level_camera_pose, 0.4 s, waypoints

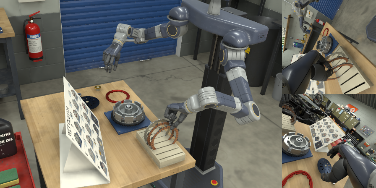R -114 763 1472, -12 95 -28, -37 -31 -88, 60, tips 15 10 125, 24 84 125, 6 84 126, -10 40 66, -22 39 59. L 175 807 1054, -34 92 -17, 46 0 -89, 0, tips 15 -41 124, 16 -53 125, 6 -44 72, -10 -40 64, -21 -39 57. Base. Camera 950, 3 53 85, 100 -5 0
R471691618488595472463469412060t500500500i500500500m500500500r500500500l500500500 L544702514466592483546500411000t500500500i500500500m500500500r500500500l500500500 B500500500

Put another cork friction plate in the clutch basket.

R472691618488595472463469412060 L544699514t502479492i504520491m500500495r500500495l501500497
